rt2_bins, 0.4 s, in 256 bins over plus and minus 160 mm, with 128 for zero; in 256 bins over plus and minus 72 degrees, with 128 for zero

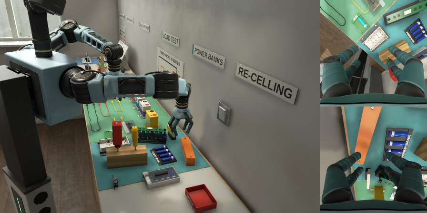R 514 -346 132, 1 0 -100, -90 43 -1, 49, tips 19 -33 131, 19 32 131, -19 33 131, -19 -32 131. L 352 -50 286, -1 2 -100, 28 -96 -2, 62, tips 19 39 131, 19 -39 131, -19 -39 131, -19 39 131. Base. Camera -383 -948 762, 70 58 -42, 65 -76 3

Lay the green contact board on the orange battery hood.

0 125 200 136 128 128 185 139 128 128 128 128 128 128 128 128 128 128 128 128 128 128 128 128 128 128 113 128 128 128 128 128 128 128 128 128 128 128 128 128 128 128
